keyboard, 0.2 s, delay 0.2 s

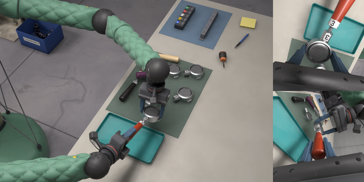R -59 1128 742, 51 33 79, 34 -93 17, 29. L 21 1165 868, -11 98 -17, -93 -4 36, 69. Camera 1291, -3 77 64, 100 3 0

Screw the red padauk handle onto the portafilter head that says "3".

R> a1 r1 w1 i13 e8 j20 x29 L> a1 x10
